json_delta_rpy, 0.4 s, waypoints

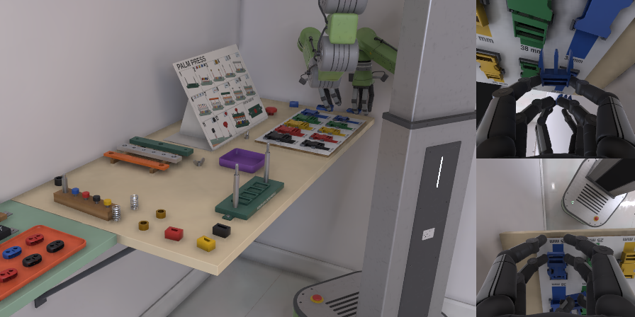R 348 -167 63, -9 -6 -99, -54 84 0, 25, tips 18 -21 147, 18 20 147, -18 20 147, -18 -20 147. L 413 -83 75, -31 -32 -90, 72 -69 0, 39, tips 18 27 147, 18 -28 147, -18 -10 143, -18 10 142. Base. Camera -1186 1240 657, 80 -46 -37, -49 -87 4

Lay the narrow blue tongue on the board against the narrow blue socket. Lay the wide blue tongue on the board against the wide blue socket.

{"right": {"position": {"x": -9.0, "y": -0.3, "z": -14.6}, "rotation": {"roll": -1.6, "pitch": 2.4, "yaw": 0.0}, "thumb": {"thumb_x": 0.0, "thumb_y": -0.1, "thumb_z": -0.1}, "index": {"index_x": 0.0, "index_y": 0.4, "index_z": 0.0}, "middle": {"middle_x": 0.0, "middle_y": -32.9, "middle_z": -17.5}, "ring": {"ring_x": 0.0, "ring_y": 31.9, "ring_z": -16.9}}, "left": {"position": {"x": 26.4, "y": -19.9, "z": -21.5}, "rotation": {"roll": 0.0, "pitch": -0.2, "yaw": -12.8}, "grip": 0.19, "thumb": {"thumb_x": 0.0, "thumb_y": -11.6, "thumb_z": -3.6}, "index": {"index_x": 0.0, "index_y": 17.9, "index_z": -5.0}, "middle": {"middle_x": 0.0, "middle_y": 0.3, "middle_z": -0.4}, "ring": {"ring_x": 0.0, "ring_y": -0.8, "ring_z": -0.1}}, "base": {"forward": 0.1, "left": 0.1, "turn_left": 0.0}}
